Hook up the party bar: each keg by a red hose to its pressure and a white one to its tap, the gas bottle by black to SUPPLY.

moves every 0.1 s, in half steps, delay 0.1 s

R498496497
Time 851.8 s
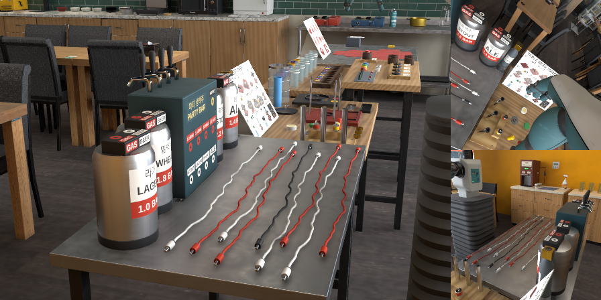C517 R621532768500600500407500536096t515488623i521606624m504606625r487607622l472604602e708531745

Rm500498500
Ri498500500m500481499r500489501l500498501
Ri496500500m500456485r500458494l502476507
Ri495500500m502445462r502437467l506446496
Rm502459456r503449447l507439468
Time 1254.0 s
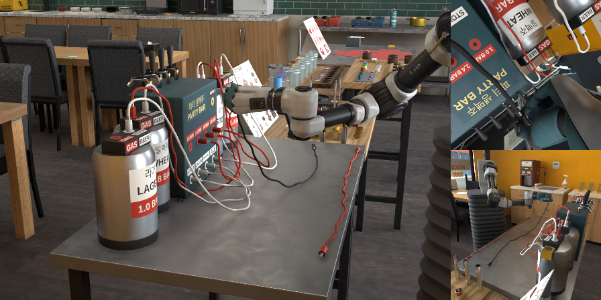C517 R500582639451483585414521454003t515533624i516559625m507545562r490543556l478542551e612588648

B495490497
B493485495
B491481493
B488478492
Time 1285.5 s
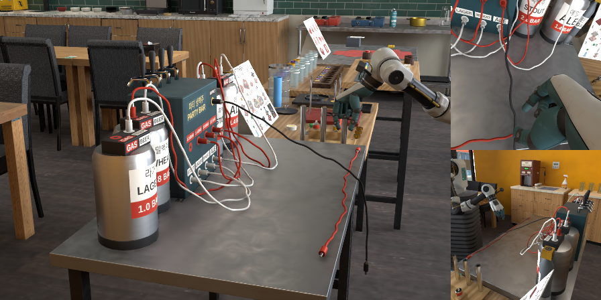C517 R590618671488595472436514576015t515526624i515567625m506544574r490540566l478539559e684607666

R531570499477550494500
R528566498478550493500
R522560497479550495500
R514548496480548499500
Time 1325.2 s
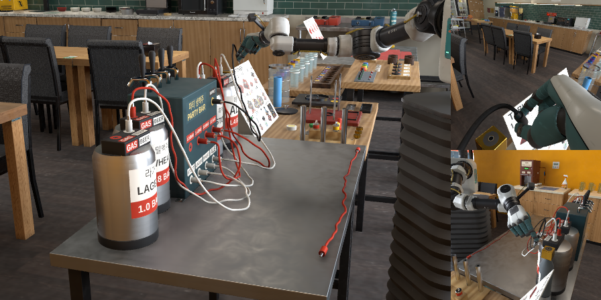C517 R511579806435575511493479598004t515533624i517558626m506545563r490543556l478542551e622561753

R482496510465494531500
R488498503474496522500
R496500501484498516500
R501498497493498507500
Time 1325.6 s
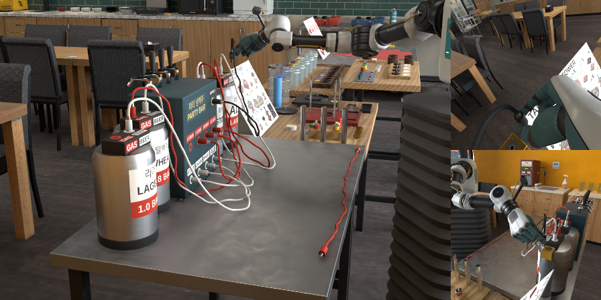C517 R506578807421561492490500600004t515533624i517558626m506545563r490543556l478542551e621560753

hold
R504496495500500500500
Rt505518494
hold
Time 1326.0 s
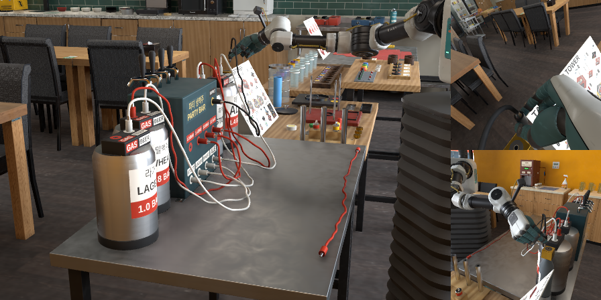C517 R506578807420559491490502599004t515533624i517558626m506545563r490543556l478542551e621560753

hold
R497498485498500497500
R491502472495500496500
R487506466493500493500
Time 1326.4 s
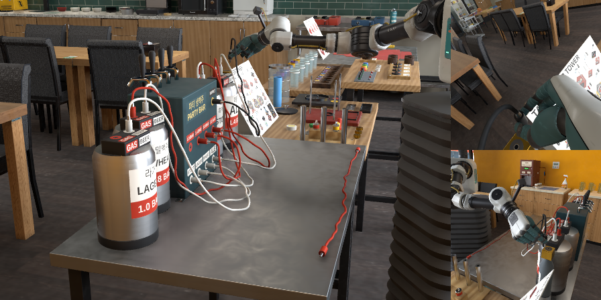C517 R505579806421560490490503599004t515533624i517558626m506545563r490543556l478542551e619562752

R485510467492500491500
R489510473493500493500
R496512483497500495500
R500512493
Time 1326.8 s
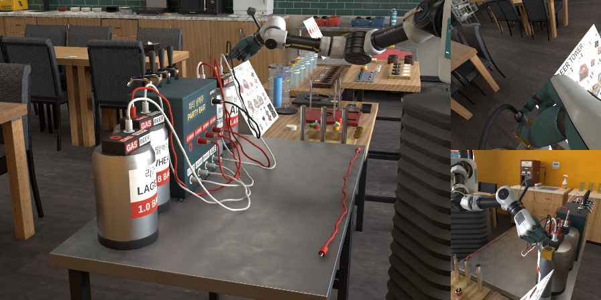C517 R501582800424564487490509599004t515533624i517558626m506545563r490543556l478542551e614565747

R503510498
R506508498
R506506498500500500500
R503502498
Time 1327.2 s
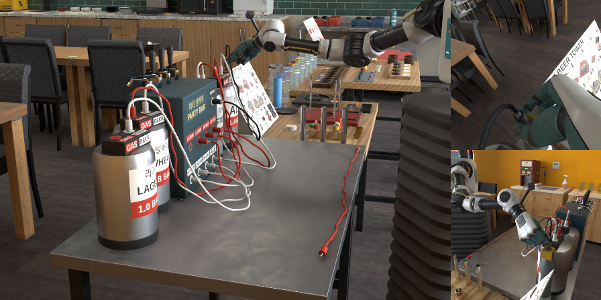C517 R502585800425564487490509599004t515533624i517558626m506545563r490543556l478542551e614567747

R502500496
R502500496
hold
hold
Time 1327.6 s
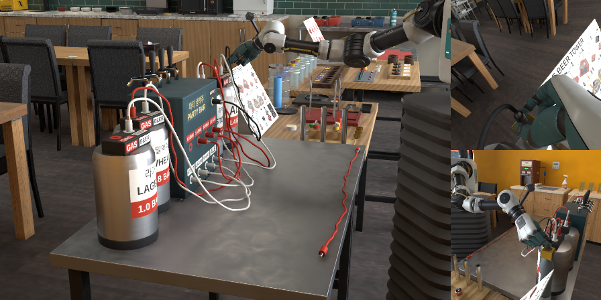C517 R501586800424564487490509599004t516533624i517558626m506545563r490543556l478542551e613567746

R503502498t505519493
R503506498t505520493i502482493
R505510497503500501500
R504512495504500499500
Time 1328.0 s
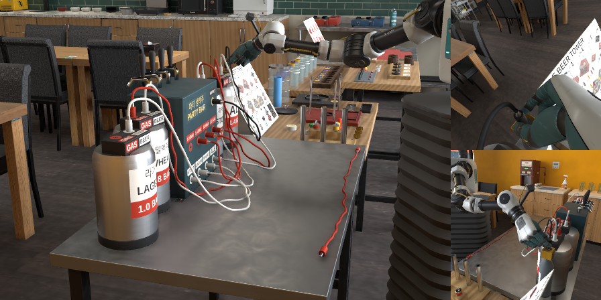C517 R501586800424564487490509599003t517533624i516558625m506545563r490543556l478542551e614567746

R504516495
R501518494502500499500
R501518494t500520493
R501510494
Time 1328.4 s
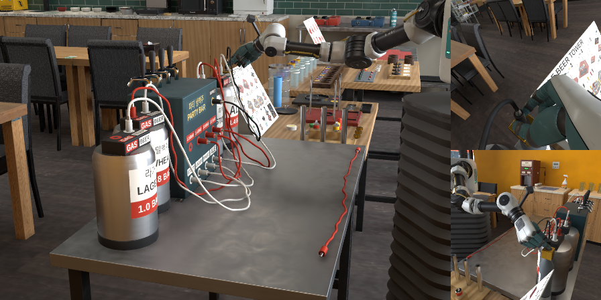C517 R502588800424564489490506599003t519533624i516558625m506545563r490543556l478542551e614568746

R501502494496500498500
R501494494493500497500
R501494494
hold
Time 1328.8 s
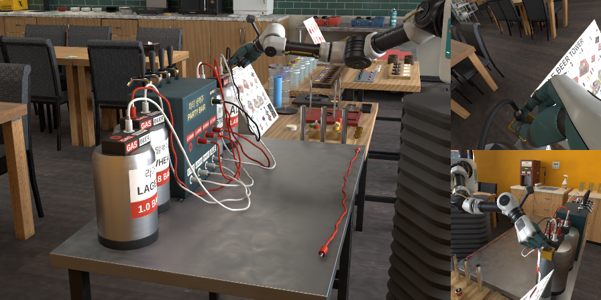C517 R502587800425564487490508599003t517534624i516559626m506545563r490543556l478542551e614568746

hold
hold
Rt501519493
hold
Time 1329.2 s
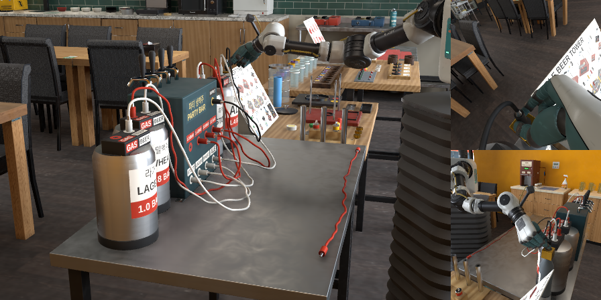C517 R502587800425564487490508599003t517534624i516559626m506545563r490543556l478542551e614568746

Rt501514495i503485495
R502498496t501505499i501495499
Rt501499500i500501500
R502486496506500498500t500497500i499503500
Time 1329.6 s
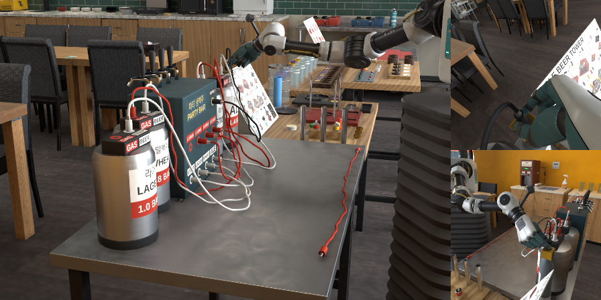C517 R501587800425564487490508599004t516533624i516559626m506545563r490543556l478542551e614568746

R501472497513500494500t500496500i499504500
R499462496514500493500
R499464496513500494500
R502476496509500496500
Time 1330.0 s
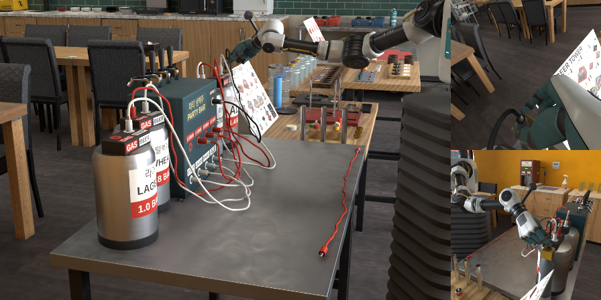C517 R501583799427568492490501600011t516529625i515563626m506545563r490543556l478542551e612567745

Rt500501500m500499505r500498503l501498502
Rt499501500i500501499m500499504r500499503l500499503
Ri500500499m500499508r500498507l501498506
Rm500500505r500499505l500499504
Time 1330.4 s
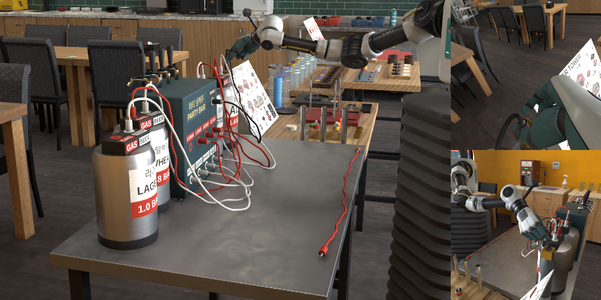C517 R501581799428569494490498600010t516529625i515564626m506544566r490542559l478541553e611567745

Rm500501504r500500504
Rm500500502r500500502l500500502
R505494497m500500502r500500502l501499502
Rm500500502l501500502
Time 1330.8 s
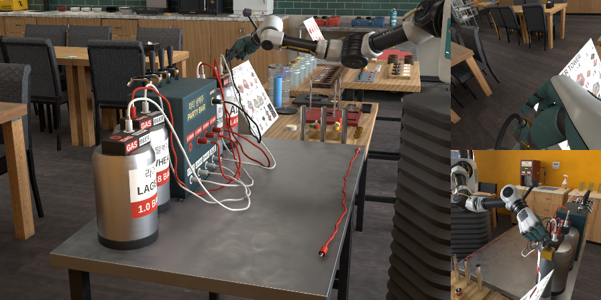C517 R501581799428569494490498600009t515529625i515564625m506544572r490541564l478539558e612567745

R506496498m500500502r500500502
Rl500500501
hold
R502496496
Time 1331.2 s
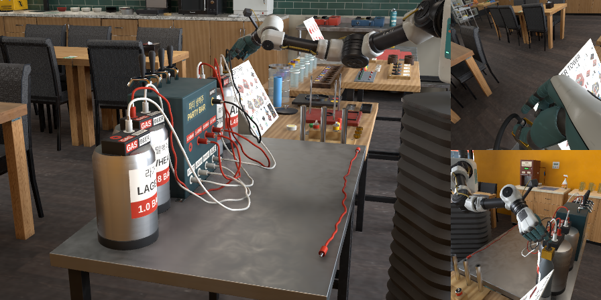C517 R501581799428569495491498600009t515529625i515564625m507544574r490541566l479539559e612567745

R500498493
Rt499505500i500496500
hold
Rt500505500i501495500
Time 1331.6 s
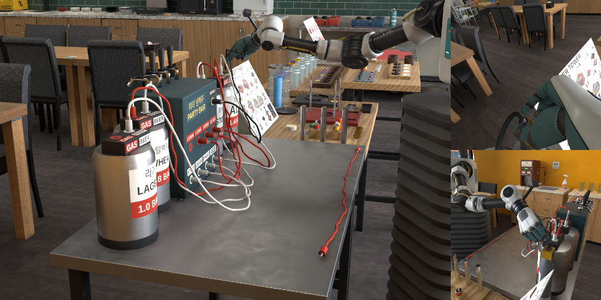C517 R501581799428569494490498600005t515533625i515561625m507544574r490541566l478539560e612567745

Rt500505500i500495500
Rt500505500i500495500
Rt500500499i500495500
Rt500499499i501495500
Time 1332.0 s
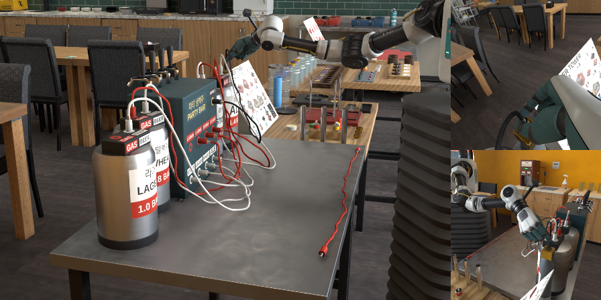C517 R501581799428569494490498600000t515536625i516557626m507544574r490541566l478539560e612567745

Rt501507498i501495498r500500499
Rt501514497i502491496m500500498r500500497l501501498
Rt501516496i502489495m500500497
R503496498m500500497r500500497l501500497
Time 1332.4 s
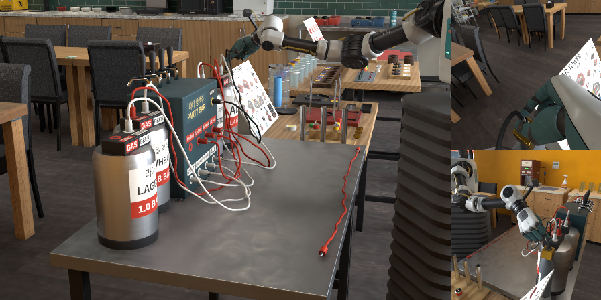C517 R501581799428569494490498600000t515538624i517556626m507544572r490541564l479540558e612567745

R504498502t501514495m500500497r500500497l501500498
Ri502487495m500500497r500500497l500500498
R503500501m500500497r500500497l500500498
R503504501t501515495i502485494m500500497r500500497l500500498
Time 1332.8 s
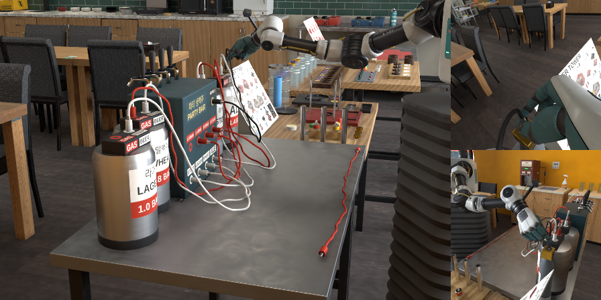C517 R501581799428569494490498600000t515538624i517556626m507544568r490541561l479540555e611567745

R503512501t501517494i502484493m500500497l500501498
R503520501i503483493m500500497r500501497l500501498
R503528501m500500497l500501498
R502534499l500501498
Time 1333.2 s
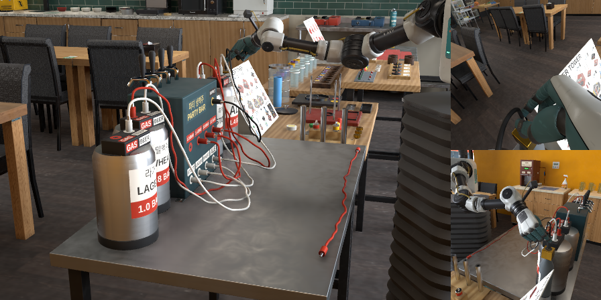C517 R501582800427568495490497599000t518538624i518556625m507544565r490541558l478541552e611568744

R500538500m500501498r500501499
R500540500
hold
Rt496517493r499501499
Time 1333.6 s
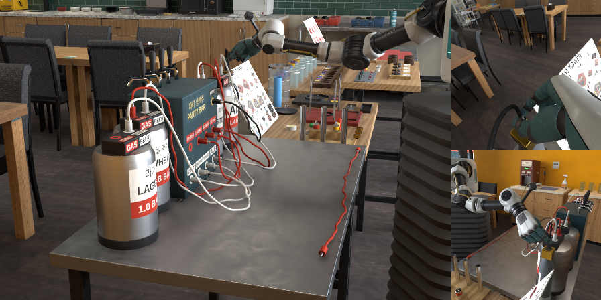C517 R502583800426568495490497599000t521538624i519556626m507545563r490542557l478541551e611568744

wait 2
R499538496
R498542494
R498544494
R498548494
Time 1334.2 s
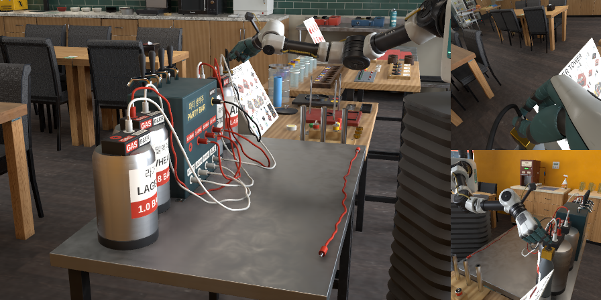C517 R502583800426567495490496599000t522539624i519556626m507545563r490543556l478541551e611569744

hold
hold
R500550493
R499554491
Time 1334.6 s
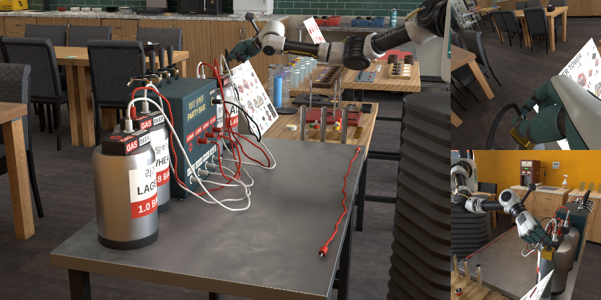C517 R502583800426567496490496599000t522539624i519556626m507545563r490543556l478541551e612569744

R499556491
R498552494
hold
hold
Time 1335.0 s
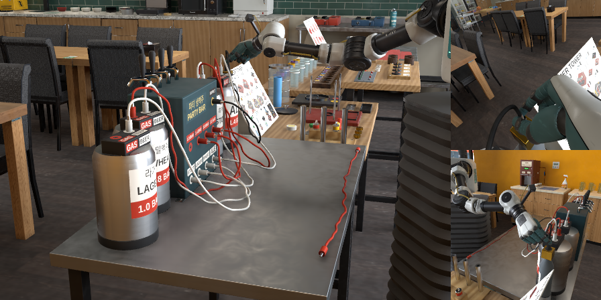C517 R502584799426567496490495599000t522539624i519556626m507545563r490543556l478541551e612570744

R499538496
R501524497
R501510497
R503498498t496517494
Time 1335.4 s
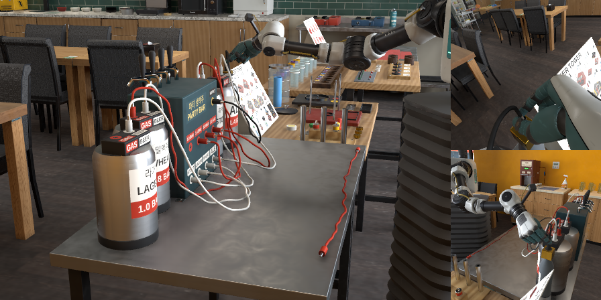C517 R502584799427568495490497599000t521538624i519556626m507545563r490543556l478541551e612569744

R503498498t496511496i500488495m500499502r500499502l500500501
Rt496500499i499499498m500499506r500499504l500499503
Rt495493500i498507500m500498508r501497507l501498507
Rt495492500i498509500m500499508r500498507
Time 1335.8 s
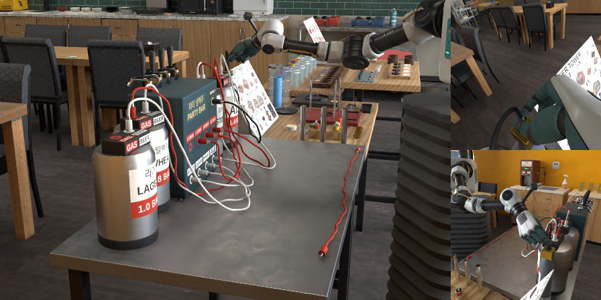C517 R501584799428569495490498600000t519536624i517557625m507543568r490541560l478540555e612568745

Rt495492500i497509501m500500506r500499505
R504496495i498504500m500500502r500500502l500500502
Rt499499500i499500500m499501502r500500502
R508492497t501499500i500501500
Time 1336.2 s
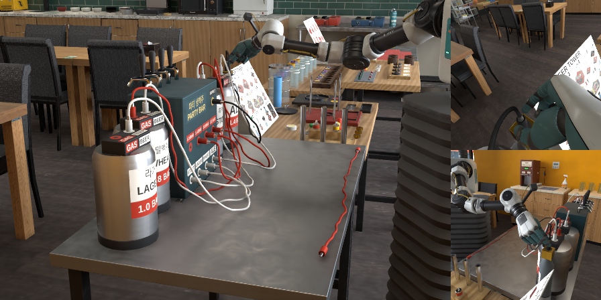C517 R502584799428569494490498600011t514528624i515565625m506543574r490540565l478539559e613568745

R526486502t501500500i500501500m500500501
R541478504
R547474498504502492500
R545476489509504482500
